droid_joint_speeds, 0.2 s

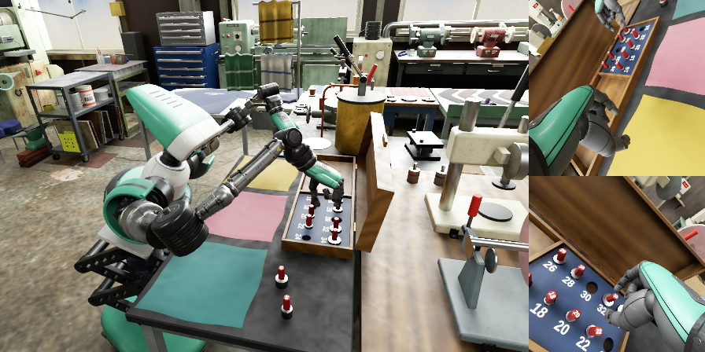R joints 141 40 -85 88 81 -84 45, 669 -146 103, 2 0 -100, 100 6 2, 20, tips 15 22 124, 15 72 126, 6 44 74, -10 40 66, -21 39 59. L joints 137 64 -71 112 108 -84 11, 513 172 112, -1 -1 -100, -72 70 0, 25, tips 15 -19 125, 15 -75 125, 7 -44 74, -10 -40 66, -21 -39 59. Torso joints 41. Base. Camera 643 -932 606, -16 87 -47, 99 16 -3

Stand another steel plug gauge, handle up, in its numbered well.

[-0.01, 0.56, 0.11, 0.43, 0.03, -0.11, -0.07, 0.79, 0.000, 0.000, 0.000, 0.000, 0.000, 0.000, 0.000, 0.000, 0.000, 0.000, 0.000, 0.000, 0.000, 0.000, 0.000, 0.01, 0.00, 0.00, 0.01, 0.00, 0.00, 0.01, 0.74, 0.000, 0.000, 0.000, 0.000, 0.000, 0.000, 0.000, 0.000, 0.000, 0.000, 0.000, 0.000, 0.000, 0.000, 0.000, 0.000, 0.000, 0.000, 0.00]
